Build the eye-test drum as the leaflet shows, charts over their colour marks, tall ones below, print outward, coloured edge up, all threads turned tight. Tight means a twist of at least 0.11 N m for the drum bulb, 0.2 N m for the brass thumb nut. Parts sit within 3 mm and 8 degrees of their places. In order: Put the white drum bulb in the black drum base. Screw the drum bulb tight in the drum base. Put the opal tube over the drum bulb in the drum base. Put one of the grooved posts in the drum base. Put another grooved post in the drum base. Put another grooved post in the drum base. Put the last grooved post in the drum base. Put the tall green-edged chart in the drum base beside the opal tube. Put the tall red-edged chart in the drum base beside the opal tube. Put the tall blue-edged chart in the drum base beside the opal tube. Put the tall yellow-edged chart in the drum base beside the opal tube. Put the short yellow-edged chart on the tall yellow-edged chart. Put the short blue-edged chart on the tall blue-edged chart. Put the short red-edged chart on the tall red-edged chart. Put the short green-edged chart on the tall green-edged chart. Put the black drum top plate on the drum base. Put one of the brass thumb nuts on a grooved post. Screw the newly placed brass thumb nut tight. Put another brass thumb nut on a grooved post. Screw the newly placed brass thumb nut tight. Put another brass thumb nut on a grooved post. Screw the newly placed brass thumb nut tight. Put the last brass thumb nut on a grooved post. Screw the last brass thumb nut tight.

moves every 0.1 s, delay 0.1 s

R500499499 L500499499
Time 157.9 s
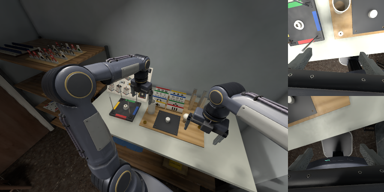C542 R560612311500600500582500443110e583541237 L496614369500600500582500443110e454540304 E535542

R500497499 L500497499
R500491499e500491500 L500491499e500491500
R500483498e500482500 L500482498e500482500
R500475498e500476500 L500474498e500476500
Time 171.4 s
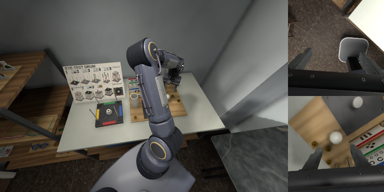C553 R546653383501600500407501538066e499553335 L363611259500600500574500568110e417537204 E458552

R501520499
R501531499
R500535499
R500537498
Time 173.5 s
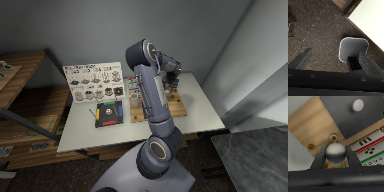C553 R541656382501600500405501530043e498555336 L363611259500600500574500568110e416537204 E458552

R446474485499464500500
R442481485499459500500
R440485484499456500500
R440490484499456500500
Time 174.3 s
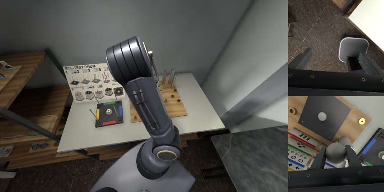C553 R494644370501600500435501424043e492540306 L363611259500600500574500568110e417537204 E458552

R438500484500455500500
R439501484500455500500
R439503484500455501500
R440505485500456501500
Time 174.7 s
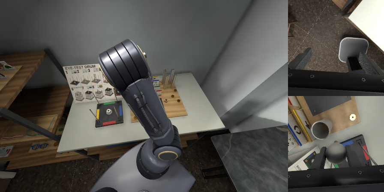C553 R468644363502600500494501400043e489540302 L363611259500600500574500568110e417537204 E458552

R441508485500457501500
R443514485500462501500
R447520486500468501500
R458527488500478501500
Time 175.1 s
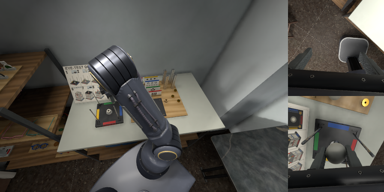C553 R444649357501600501550500413043e482544304 L363611259500600500574500568110e417537204 E458552

R469532491500486501500
R484532496500494501500
R494528498500497500500
R500517500
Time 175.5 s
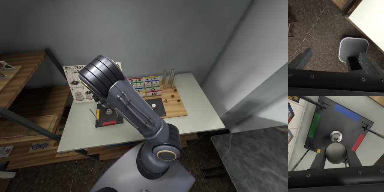C553 R433661354500600501565501424043e472552306 L363611259500600500574500568110e417537204 E458552

hold
hold
hold
hold
hold
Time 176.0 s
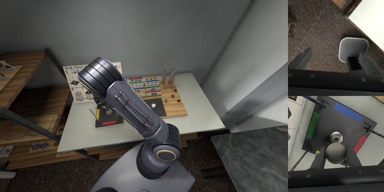C553 R433664354500600501565500424043e470554308 L363611259500600500574500568110e417537204 E458552

hold
R502499501
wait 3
R501500499
R502502499
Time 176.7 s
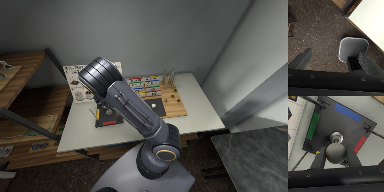C553 R433664355500600501565500424043e470554308 L363611259500600500574500568110e417537204 E458552

R502504499
R502504500
R502504500
R502505500
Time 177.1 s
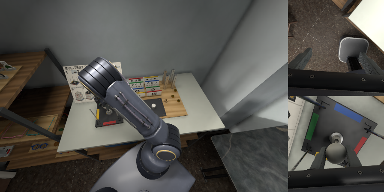C553 R433666355500600501565500424043e469555308 L363611259500600500574500568110e417537204 E458552

R502505500
R501504500
R501504499
R501504499
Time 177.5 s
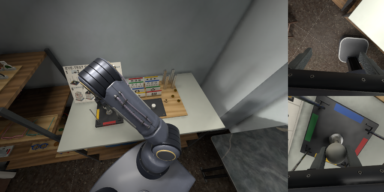C553 R433668355500600501565500424043e469556309 L363611259500600500574500568110e417537204 E458552

R501505500
R501505500
R501504500
R502504500
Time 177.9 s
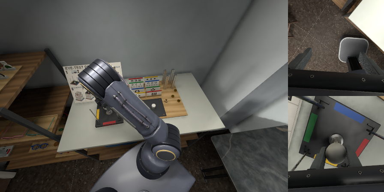C553 R433670355500600501565500424043e468557309 L363611259500600500574500568110e417537204 E458552

R502504500
R501499500
hold
hold
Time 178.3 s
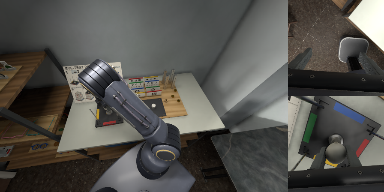C553 R433671355500600501565500424043e467557310 L363611259500600500574500568110e417537204 E458552

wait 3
R501500500500513501500
R501500500500528501500
R501501500500541500500
R501501500500550500500
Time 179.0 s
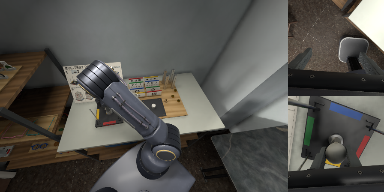C553 R433671355500600500550500414043e466558308 L363611259500600500574500568110e417537204 E458552

R501501500500554500500
R501501500500556500500
R501501500500555500500
R501501500500554500500
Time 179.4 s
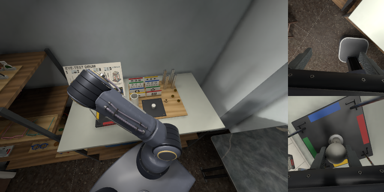C553 R433671355500600500479500402043e461561302 L363611259500600500574500568110e417537204 E458552

R501501500500545500500
R501501500500530500514
R501500500500502500500
R501500500500477500500
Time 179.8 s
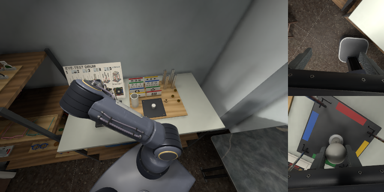C553 R433671355501600500426500432043e456565297 L363611259500600500574500568110e417537204 E458552

R501500500500456500500
R502499500500444500500
R502498500500438500500
R501498500500438500500
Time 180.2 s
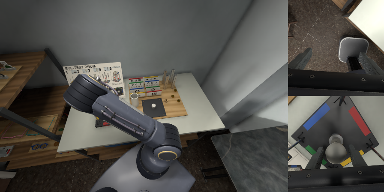C553 R433671354501600500470501405057e460561301 L363611259501600500574500568110e417537204 E458552

R501498500500437500500
R501498500499437500500
R501498499499438500500
R500498500500437501500
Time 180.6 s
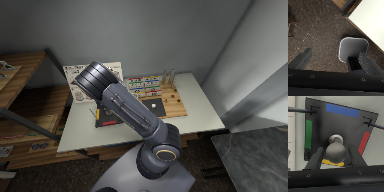C553 R433671355501600501555500416057e467557309 L363611259501600500574500568110e417537204 E458552

R501498500500439501500
R501498500500437500500
R501498499500438500500
R501499499500439500500
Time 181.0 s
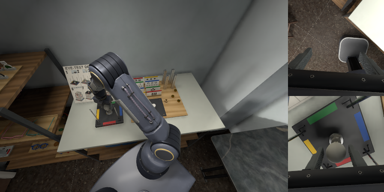C553 R433670355500600500600500491057e474555317 L363611259500600500574500568110e417537204 E458552

R501499499500437500500
R501499500500437500500
R501498500500438500500
R501498500500438500500
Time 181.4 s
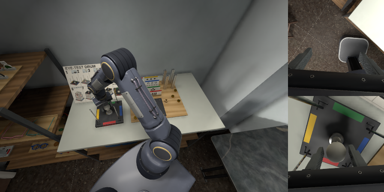C553 R433670354499600500570500571057e481556325 L363611259500600500574500568110e417537204 E458552

R501498499500438500500
R501498499500439500500
R501499499500438500500
R501499500500441500482
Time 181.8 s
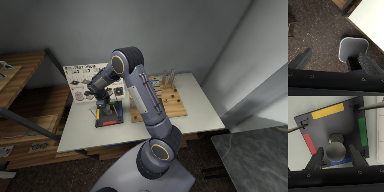C553 R433669354500600499489501599057e487558332 L363611259500600500574500568110e417537204 E458552

R501499500500452500500
R501499500501465500500
R501499499501482500500
R501499499500494500500
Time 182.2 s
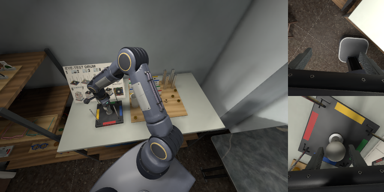C553 R433669354500600500428500569057e490560337 L363611259500600500574500568110e417537204 E458552

hold
hold
hold
hold
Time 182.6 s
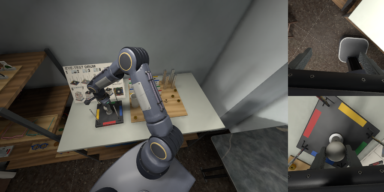C553 R433669354501600500424501565044e491560338 L363611259500600500574500568110e417537204 E458552

R501499500500513501500
R501500500500528501500
R501500500500543500500e489494487
R501500500500552500500
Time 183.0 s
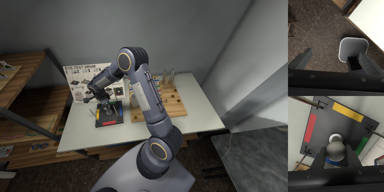C553 R433669354500600499444500583043e490559336 L363611259500600500574500568110e417537204 E458552

R501500500500555500500
R501500500500557500500
R501500500500557499500
R501500500500557499500
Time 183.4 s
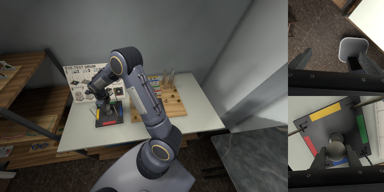C553 R433669354500600500519500598043e485557330 L363611259500600500574500568110e417537204 E458552

R501500500500557500500
R501500500500557500500
R501500500500557500500
R501500500500557500500
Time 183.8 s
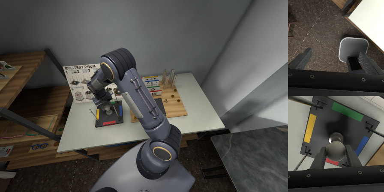C553 R433669354500600499585500553043e480555324 L363611259500600500574500568110e417537204 E458552

R501500500500557500500
R501500500500556500500
R501500500500558499500
R501500500501557499500
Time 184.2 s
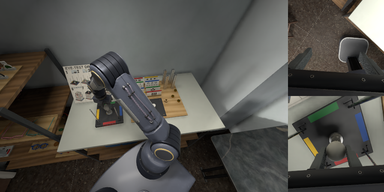C553 R433669354500600499597500474043e474555317 L363611259500600500574500568110e417537204 E458552

R501500500501557499500
R501500500500557500500
R501500500500556500500
R501500500500556500500
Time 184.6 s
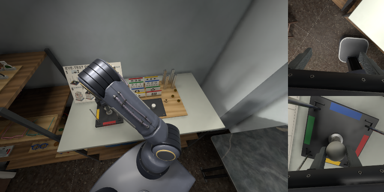C553 R433669354500600499548500412043e468557310 L363611259500600500574500568110e417537204 E458552

R501500500500545500500
R501500500500529500513
R501500500500502500500
R501500500500477500500
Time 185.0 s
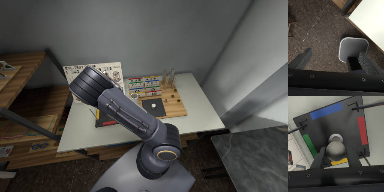C553 R433669355500600500495500400043e463559304 L363611259500600500574500568110e417537204 E458552

R501500500500456500500
R501500500500443500500
R501499500500437500500
R502498500500437500500
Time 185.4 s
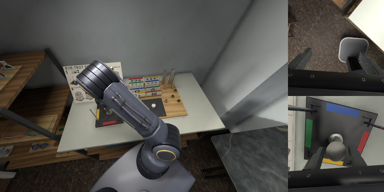C553 R433670355500600500557500418056e467557309 L363611259501600500574500568110e417537204 E458552

R502499499500439501500
R501500499500439501500
R501499500500438500500
R501499500500438500500
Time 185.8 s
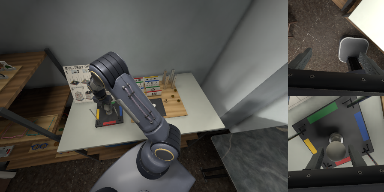C553 R433670354500600500600500491056e474555317 L363611259500600500574500568110e417537204 E458552

R501499500500437500500
R501500499500438500500
R501499499500438500500
R501499500500439500500
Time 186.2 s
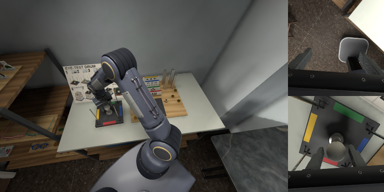C553 R433670354500600500570500572056e480556324 L363611259500600500574500568110e417537204 E458552

R501499500500437500500
R501500500500439500500
R501500499500437500500
R501499499500437500500
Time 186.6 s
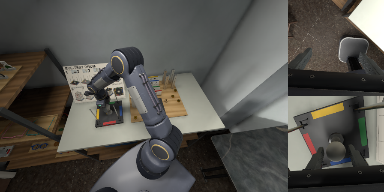C553 R433670354500600500488500599056e486557331 L363611259500600500574500568110e417537204 E458552

R501499500500438500500
R502499500500438500500
R501500500500438501500
R501500499500440501483
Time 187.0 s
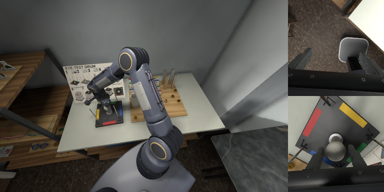C553 R433669354500600500416500554056e491560338 L363611259500600500574500568110e417537204 E458552

R501500499500451500500
R501499499500466500500
R500499499500482500500
R501500500500493500500
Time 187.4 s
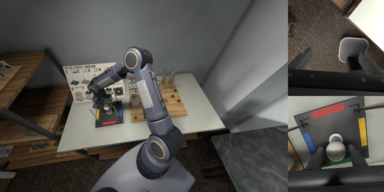C553 R433669354500600500400500495051e495563342 L363611259500600500574500568110e417537204 E458552

hold
hold
R501500499500500500495
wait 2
R501500499500514500500
R501500499500529500500
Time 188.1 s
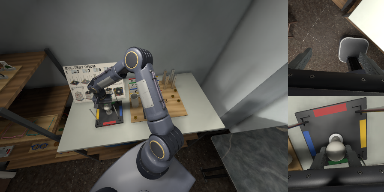C553 R433669354500600500400500491043e495564343 L363611259500600500574500568110e417537204 E458552

R501500499500542500500
R501500499500551500500
R501500499500557500500e486491485
R501500500500557500500
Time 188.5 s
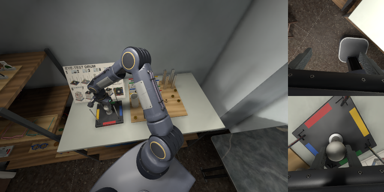C553 R433670354500600500410500544043e492561339 L363611259500600500574500568110e417537204 E458552

R501500500500557500500
R501500500500558500500
R501500500500558500500
R501500500500557500500
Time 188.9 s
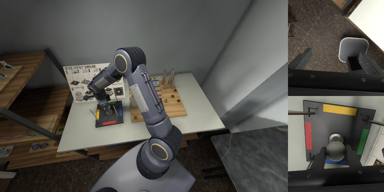C553 R433670354500600500471500596043e487558333 L363611259500600500574500568110e417537204 E458552

R500500500500557500500
R501500500500557500500
R501500500500557500500
R501500500500557500500
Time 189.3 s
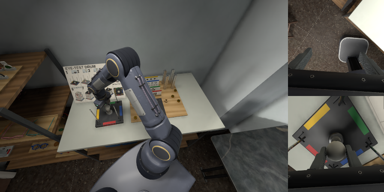C553 R433670354500600500550500587043e482556327 L363611259500600500574500568110e417537204 E458552

R501500500500557500500
R501500500500558500500
R501500500500557500500
R501500500500557500500
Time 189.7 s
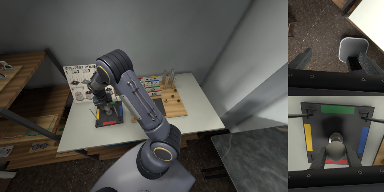C553 R433670354500600500597500523043e476555320 L363611259500600500574500568110e417537204 E458552

R501500500500557500500
R501500500500555500500
R501500500500545500500
R501500500500529500514
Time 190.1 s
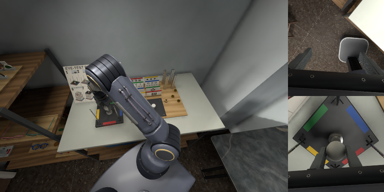C553 R433670354500600499584500445043e471556314 L363611259500600500574500568110e417537204 E458552

R501500500501502500500
R501500500501477500500
R501500500500455500500
R502500500500444500500
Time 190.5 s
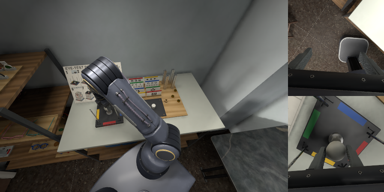C553 R433670354500600500578500438054e470556312 L363611259500600500574500568110e417537204 E458552

R502499500500439500500
R501499499500439500500
R501499500500437500500
R501499500500438500500
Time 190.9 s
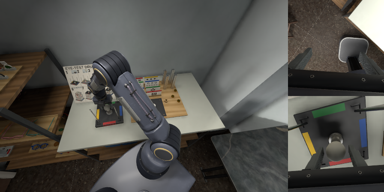C553 R433670354500600500599500516057e476555320 L363611259500600500574500568110e417537204 E458552

R501499500500439500500
R501499499500437500500
R501499499500437500500
R501500499500438500500
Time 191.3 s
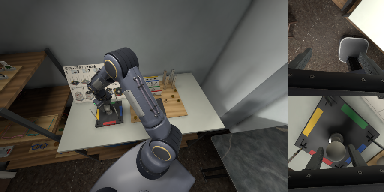C553 R433670354500600500550500587057e482556328 L363611259500600500574500568110e417537204 E458552

R501500500500437500500
R501499500500438500500
R501499500500438501500
R501499500500437501500
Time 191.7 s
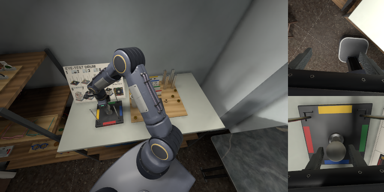C553 R433670354501600500465500594057e488559334 L363611259500600500574500568110e417537204 E458552

R501500499500438500500
R501500499500437500500
R501500499500438500500
R501499500500439500500
